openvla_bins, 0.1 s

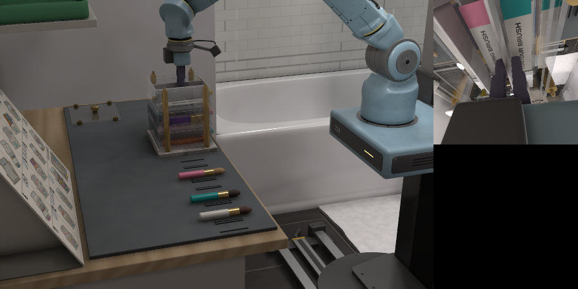R -93 -162 1648, 1 92 38, -27 -37 89, 8. Base. Camera 665, -1 -92 -39

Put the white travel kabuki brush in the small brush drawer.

128 128 128 128 128 128 32 128 128 128
